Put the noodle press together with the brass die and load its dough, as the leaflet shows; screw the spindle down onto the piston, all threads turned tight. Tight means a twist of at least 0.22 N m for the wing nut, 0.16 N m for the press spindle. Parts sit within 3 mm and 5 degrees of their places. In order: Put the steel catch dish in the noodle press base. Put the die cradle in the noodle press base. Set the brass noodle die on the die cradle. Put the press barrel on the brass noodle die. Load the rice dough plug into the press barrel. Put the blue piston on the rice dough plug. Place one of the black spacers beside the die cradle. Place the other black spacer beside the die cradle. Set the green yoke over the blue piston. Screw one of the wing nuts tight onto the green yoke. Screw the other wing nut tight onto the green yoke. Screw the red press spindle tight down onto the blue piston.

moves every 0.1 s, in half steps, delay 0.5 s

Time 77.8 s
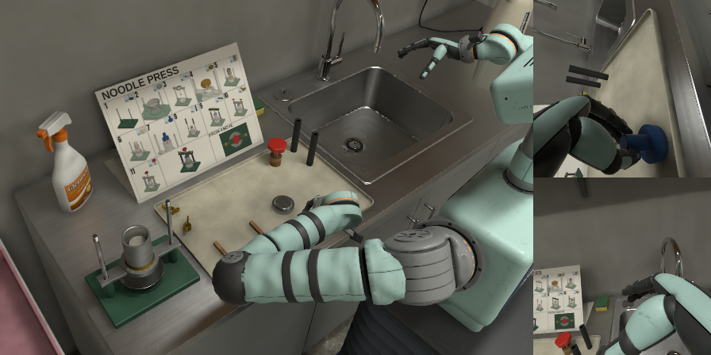C546 R607666512424560475466497594080t513490603i518589604m503590605e720659490 L547739443460592506485500401015t512475604i517448606m504447604e505691369

L421432465500482500500t502490497m500502499
L419432464500482500500t502491498i499508497
L419434466500480500500i500508498
L420434468500480502500
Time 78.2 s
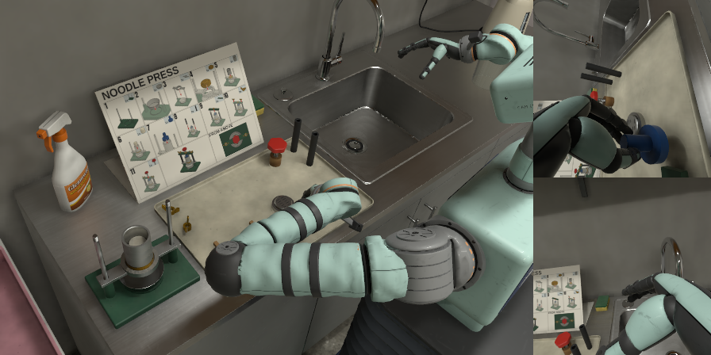C546 R607666512424560475466497594080t513490603i518589604m503590605e720659490 L543727442460592505488500401014t512475604i518448606m504448605e503682367

L420434468498480502500
L421434465498482500500t501491498m500501500
L421434465500482500500t501493498i499507498
L419434466500480502500t501494498i499506498
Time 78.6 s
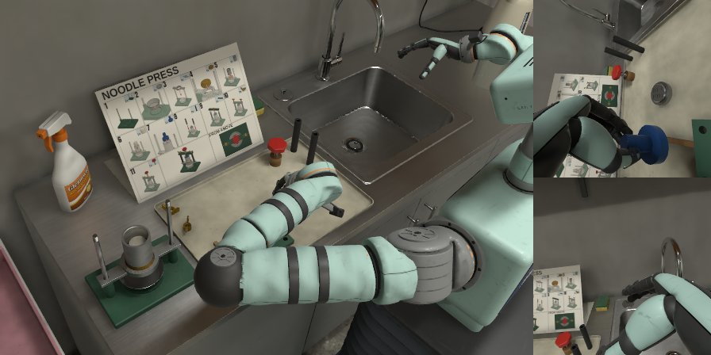C546 R607666512424560475466497594080t513490603i518589604m503590605e720659490 L523711434460592499504500400014t513475604i518448606m504449604e500662349

L419432466500480502500t501495499i499505498m500500499
L421434465500482500500t501496499
L421434465500482500500t502494499
L421432465500480502500t502491498i500507498m500501500
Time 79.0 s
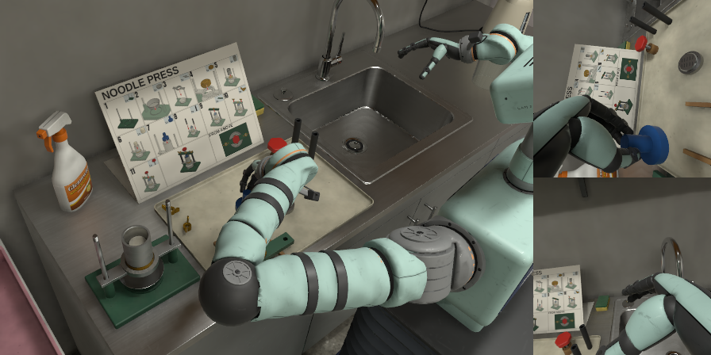C546 R607666512424560475466497594080t513490603i518589604m503590605e720659490 L507698427461592493516500401014t513475605i518448606m504448605e503653339

L422432467498480502500t502489497i500508498m500502500
L422434467498482502500i500509497
L421440465500482502500t501489497
L421450465500482502500t501490497i499509497
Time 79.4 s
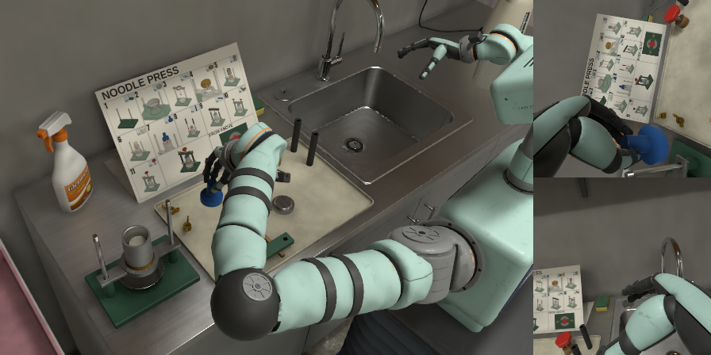C546 R607666512424560475466497594080t513490603i518589604m503590605e720659490 L489684420462592488530500405015t512476605i518448606m504448604e508645330

L430472469500484502500t501491498i499508498
L444502475498486502500
L459536482498488502500t502492498
L475570489t502493498i499507498
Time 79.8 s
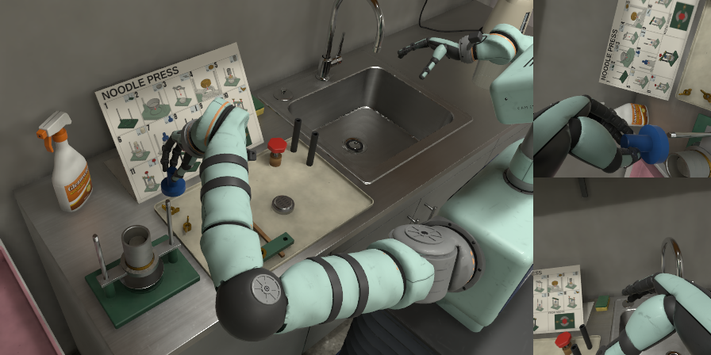C546 R607666512424560475466497594080t513490603i518589604m503590605e720659490 L470670413464592482544500410014t513475604i518448606m504448605e509642328

L488590492500496502500t501494499i499506498m500501500e500512492
L497596495t501495499i499505498
L502586498500500500500m500499500
L504566499t501496499i500504499
